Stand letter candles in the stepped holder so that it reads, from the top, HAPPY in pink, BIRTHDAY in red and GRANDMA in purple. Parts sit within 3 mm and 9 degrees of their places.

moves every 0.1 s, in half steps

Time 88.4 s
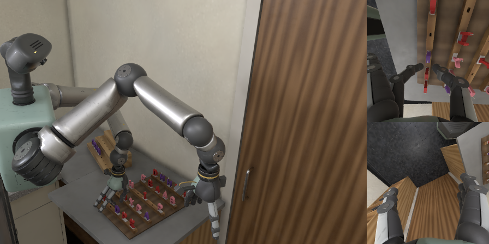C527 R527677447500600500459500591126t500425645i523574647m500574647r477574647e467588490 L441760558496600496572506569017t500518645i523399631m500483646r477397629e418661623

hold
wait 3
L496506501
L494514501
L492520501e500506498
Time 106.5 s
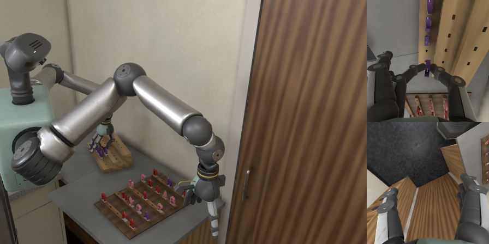C527 R526677448500600500459500591126t500425645i523574647m500574647r477574647e467588490 L405755665496600495585506552005t500512645i523422645m500489646r477416643e348645648

L477528508502502500500
L490520502
L496508499
hold
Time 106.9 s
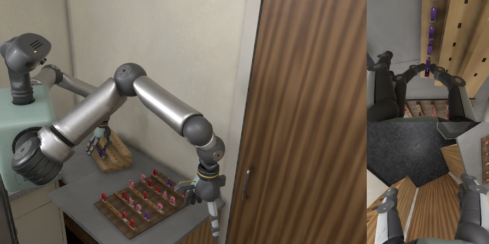C527 R527677448500600500459500591126t500425645i523574647m500574647r477574647e467588490 L402760667496600496586506551005t500512645i523422645m500489646r477416643e348646648

hold
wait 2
L501496496
L503496495
hold
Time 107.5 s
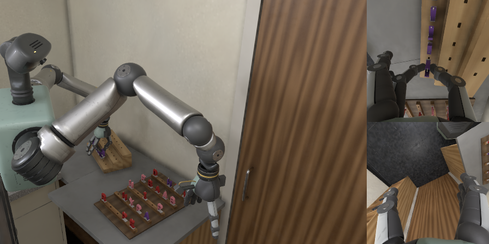C527 R526677448500600500459500591126t500425645i523574647m500574647r477574647e467588490 L402760666496600496586506551005t500512645i523422645m500489646r477416643e348646648

hold
hold
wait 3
L497500496
L497504496
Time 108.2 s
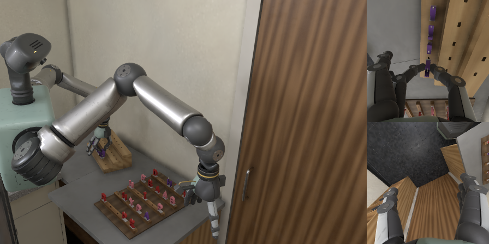C527 R527677448500600500459500591126t500425645i523574647m500574647r477574647e467588490 L402760666496600496586505551005t500512645i523422645m500489646r477416643e348646648

L497508496e517496503
L500508498500500502500e518496501
L502506500
L497508496
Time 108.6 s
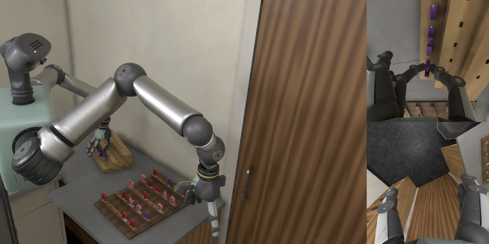C527 R527677448500600500459500591126t500425645i523574647m500574647r477574647e467588490 L403762666495600496585506551005t500512645i523422645m500489646r477416643e350646648

L497506496
L498506498
L500504498
L499502496
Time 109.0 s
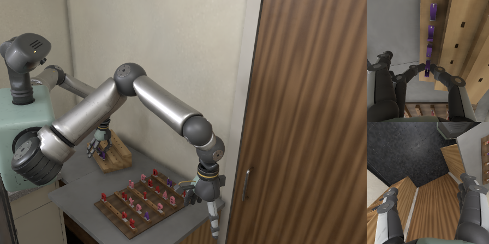C527 R526677448500600500459500591126t500425645i523574647m500574647r477574647e467588490 L402764666495600496585506552005t500512645i523422645m500489646r477416643e351646648

L499504496
L499506496
L499506496
L498506498
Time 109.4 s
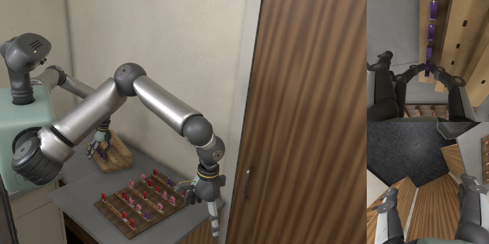C527 R527677448500600500459500591126t500425645i523574647m500574647r477574647e467588490 L403766666495600496586506551005t500512645i523422645m500489646r477416643e352647648

L498508498
L500506498
L500504498
L497502496
